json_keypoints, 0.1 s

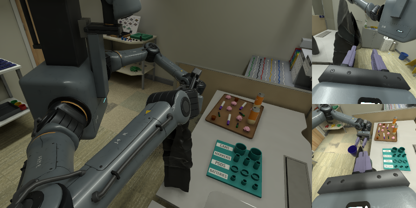R 425 -73 1228, 23 85 -47, 97 -25 1, 2. L 437 123 1077, -61 -79 -4, -79 61 0, 46. Base. Camera 291 -635 1581, 3 83 -56, 100 -1 4
{"right": {"points": [398.0, -175.1, 1284.6, 414.7, -70.3, 1227.5, 435.5, -75.7, 1227.7]}, "left": {"points": [510.3, 217.7, 1081.7, 411.0, 142.8, 1076.8, 463.3, 102.6, 1077.0]}, "base": [0.0, 0.0, 0.000]}

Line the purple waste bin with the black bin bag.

{"right": {"points": [398.2, -175.2, 1284.7, 415.4, -70.5, 1227.6, 435.0, -75.6, 1227.8]}, "left": {"points": [525.2, 206.1, 1083.4, 421.1, 133.7, 1079.3, 487.2, 85.2, 1079.4]}, "base": [0.0, 0.2, 0.000]}
